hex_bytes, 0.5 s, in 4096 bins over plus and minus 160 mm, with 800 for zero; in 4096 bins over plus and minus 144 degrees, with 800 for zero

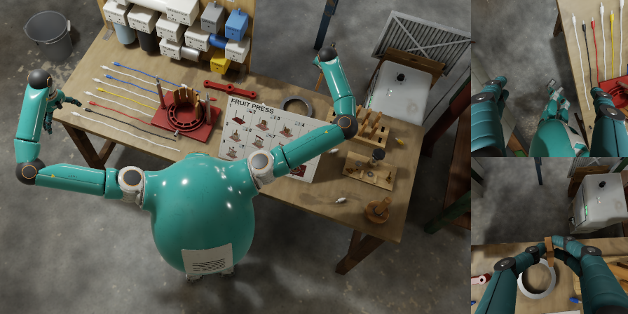R 421 1551 1190, 17 88 44, 93 0 -36, 6, tips 0 -12 144, 12 10 146, -12 11 146. L -609 1456 872, 0 100 1, 66 -1 75, 126, tips 0 75 145, 12 -74 147, -12 -74 147. Base. Camera 1771, 2 90 44, 100 -3 0

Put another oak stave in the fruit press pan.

59A2E25EB7FA7D4800FFF8007FB80F8008008008007FD7F1800800800800800800000800800800800800800800800800800800800
